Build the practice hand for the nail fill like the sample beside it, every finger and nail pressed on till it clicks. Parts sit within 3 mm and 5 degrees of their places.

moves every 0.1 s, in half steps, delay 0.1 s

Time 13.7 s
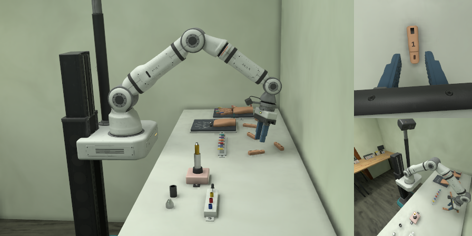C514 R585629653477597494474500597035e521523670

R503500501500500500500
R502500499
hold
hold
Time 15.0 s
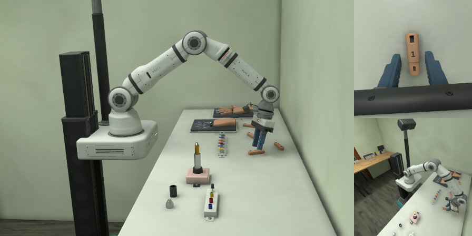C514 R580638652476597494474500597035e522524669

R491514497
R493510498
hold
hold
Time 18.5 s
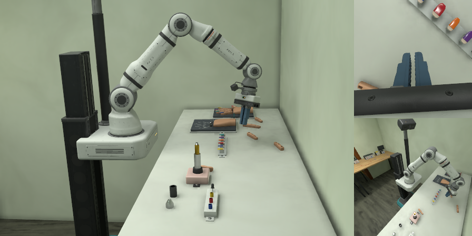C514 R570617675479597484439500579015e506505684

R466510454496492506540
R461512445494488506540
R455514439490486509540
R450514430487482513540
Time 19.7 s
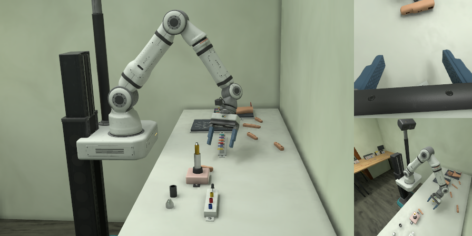C514 R538627630472580447412500547087e502503672

R448518431484482507500
R455516439487484506500
R462514447489488506500
R468512454490492503500
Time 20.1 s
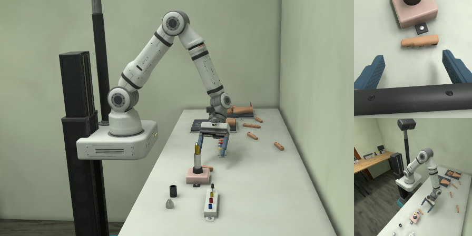C514 R528630617475573437407500536087e502504666

R473512463494494502500
R478510471496496501500
R486508482
R492506490
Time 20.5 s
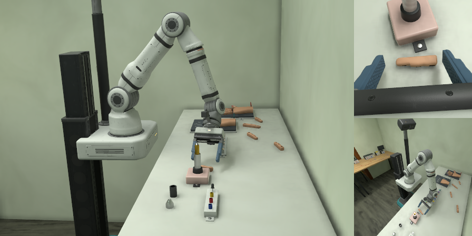C514 R523633610476571434406500533087e503505662

hold
R497500497
R499500498
R500500500
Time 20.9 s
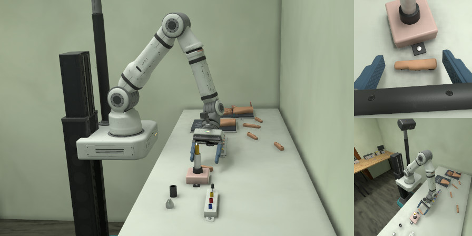C514 R523633610476571434406500533087e503506661

hold
hold
R499508503
R497516505498502501500
R498524507
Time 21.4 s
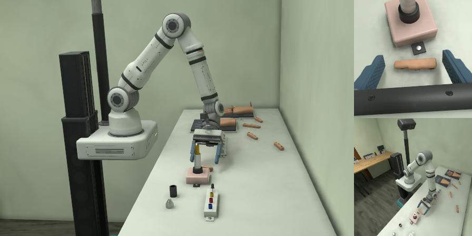C514 R523635610476571434406500534087e504507661

R499524504
R501522502
R500518500
R500514500
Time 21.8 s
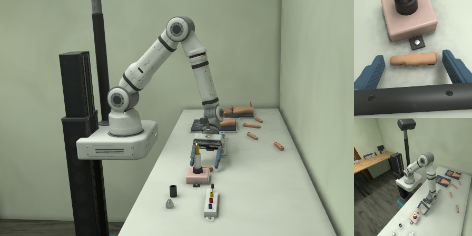C514 R523639611475570433406500534087e508510660

R500510500
hold
hold
hold
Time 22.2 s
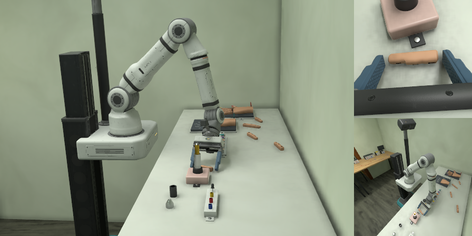C514 R523641611476570433406500534087e509511660

R498498501500500500460
R498500501500500500460
R500500500500500500460
R500500500500500500460
R500500500500500500460
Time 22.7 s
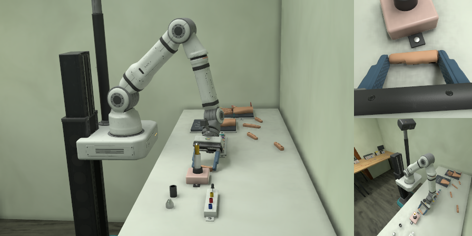C514 R523641611476570433406500534072e508511660

R500500500500500500490
R500500500500500500490
R500500500500500500490
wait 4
R500488500
R500476500
R503472501504494499500
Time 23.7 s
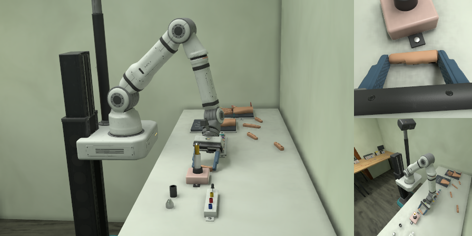C514 R523639611476570433406500534072e507509661

R505476503506490498500
R508480504508484499500
R510484505513482500500
R513488506515478501500
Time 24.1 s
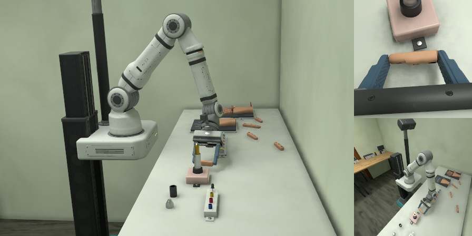C514 R524635612482574435403499526072e501504662

R515490508520478502500
R518490509522476503500
R518492509525474505500
R518494509527472504500
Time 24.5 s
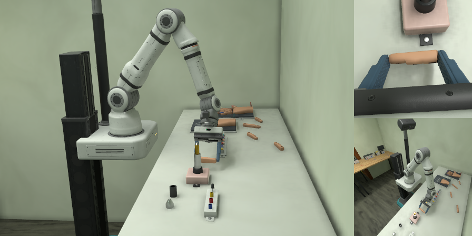C514 R527633613490582444401495510072e495500661

R518496509528470501500
R518496509527470500500
R515496508525470498500
R515496508520468498500
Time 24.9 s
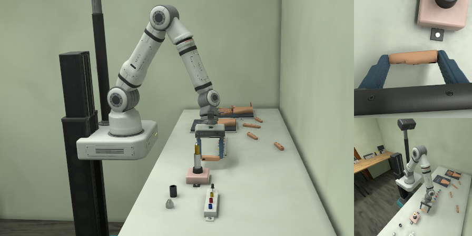C514 R531632615500591459401494488072e489497659

R516498510518464496500
R516498510511462496500
R515498508506462498500
R513498506503462501500
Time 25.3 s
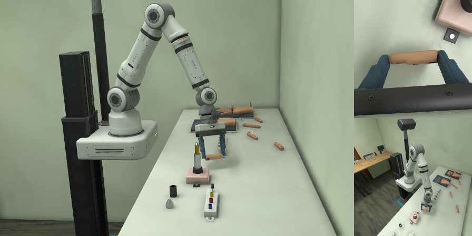C514 R534631617510595471407499463072e486495658

R513498506499460503500
R513500506497460505500
R511500509496460506500
R513500506496462508500
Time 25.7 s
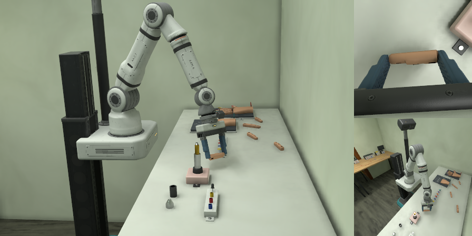C514 R536631618516595474419497441072e486495658

R511500507495464510500
R513500506494464513500
R513500506492464513500
R513498506495464516500
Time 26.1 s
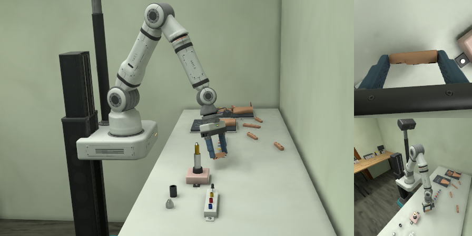C514 R539631620516595474441488420072e487496659

R513498506495466518500
R513500508499468521500
R513500508501470523500
R513500508504470524500
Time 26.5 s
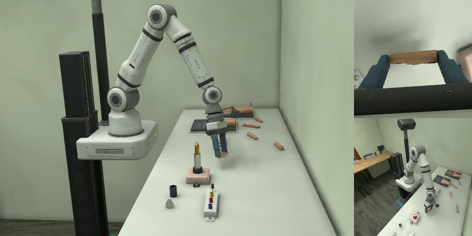C514 R542631621509596475464480409072e491498659

R515500508508470525500
R515500508511472526500
R513500508512472523500
R513500506511470522500
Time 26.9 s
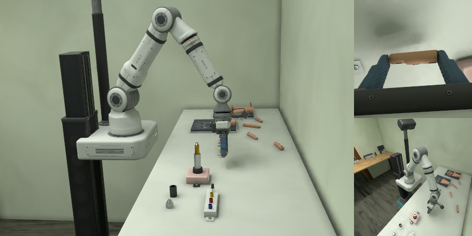C514 R545631623496598481487481403072e495501658

R513500506511468522500
R513500506511468520500
R513500508511468520500
R511500507508466518500
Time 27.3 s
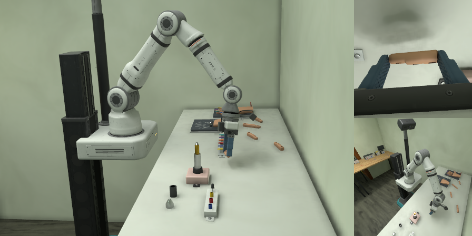C514 R548631624485598487511489401072e500505657

R513500506506466517500
R513500506504466518500
R513500506501466516500
R513502508499464517500
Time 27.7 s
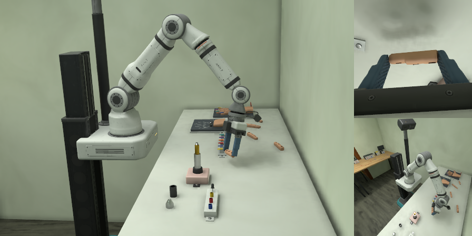C514 R550631626475596486536496407072e505508658

R513500508497464516500
R515502508494464515500
R515502508492466515500
R515502508490466514500
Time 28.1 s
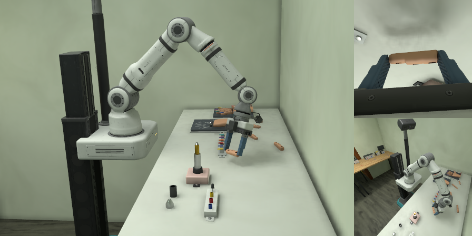C514 R553632627470592477559499419072e509511662

R515502508487464513500
R515500508487464513500
R516502510487466511500
R516502510487466511500
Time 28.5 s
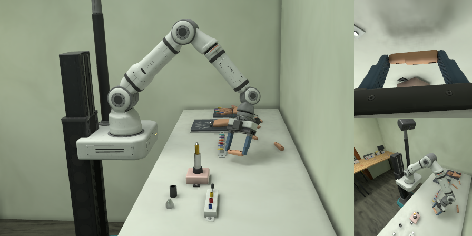C514 R556632629469587461577499437072e513513667

R516504510486464509500
R516504510486464509500
R518506509485466507500
R518504509485470507500
